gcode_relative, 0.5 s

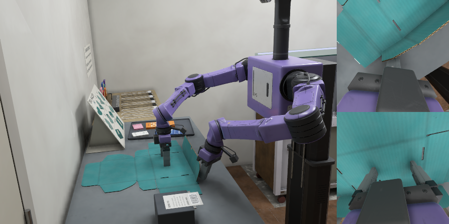R 553 -44 15, 1 0 -100, -1 -100 0, 94. L 435 172 25, 27 -20 -94, -76 -65 -8, 0. Base. Camera 700 1282 624, -12 -95 -28, -99 15 -6

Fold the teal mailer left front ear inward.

T1 G91 G1 X0.0 Y0.0 Z0.0 A0.0 B0.0 C0.0 S94.0
T2 G91 G1 X51.0 Y-38.9 Z11.7 A-1.6 B10.7 C18.9 S0.0
